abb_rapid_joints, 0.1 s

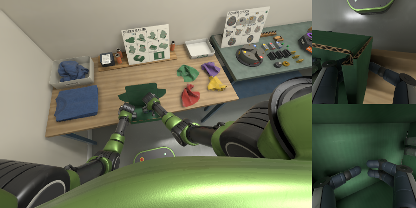R joints -23 12 59 -16 -78 -58, 479 -29 807, 5 39 -92, 6 92 39, 11, tips 0 -14 128, 12 14 130, -12 14 130. L joints -19 3 70 -27 -75 -66, 459 106 806, 10 -27 -96, 10 96 -26, 5, tips 0 16 128, 12 -5 130, -12 -6 129. Torso joints 803. Base. Camera 88 -11 1787, 41 -9 -91, -21 -98 0
T_ROB_R: MoveAbsJ [-23.4,12.4,58.5,-16.0,-78.4,-58.1], vmax, fine, tool0;
T_ROB_R: g_MoveTo 11.0;
T_ROB_R: Set_thumb [0.0,-14.1,128.3];
T_ROB_R: Set_index [11.5,13.8,130.5];
T_ROB_R: Set_middle [-11.5,14.2,130.4];
T_ROB_L: MoveAbsJ [-19.3,2.8,70.5,-26.5,-75.4,-65.8], vmax, fine, tool0;
T_ROB_L: g_MoveTo 4.8;
T_ROB_L: Set_thumb [0.0,16.5,127.8];
T_ROB_L: Set_index [11.5,-5.4,129.6];
T_ROB_L: Set_middle [-11.5,-5.5,129.1];
Set_torso [803.1];
Set_base [0.0,0.0,0.0];

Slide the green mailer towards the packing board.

T_ROB_R: MoveAbsJ [-23.0,13.0,55.8,-15.6,-76.1,-58.1], vmax, fine, tool0;
T_ROB_R: g_MoveTo 34.0;
T_ROB_R: Set_thumb [0.0,-36.8,138.3];
T_ROB_R: Set_index [11.5,13.6,130.5];
T_ROB_R: Set_middle [-11.5,14.4,130.6];
T_ROB_L: MoveAbsJ [-15.2,1.8,72.1,-20.6,-72.0,-71.6], vmax, fine, tool0;
T_ROB_L: g_MoveTo 0.0;
T_ROB_L: Set_thumb [0.0,3.5,120.8];
T_ROB_L: Set_index [11.5,4.6,123.6];
T_ROB_L: Set_middle [-11.5,3.2,123.4];
Set_torso [802.2];
Set_base [0.1,0.0,0.0];
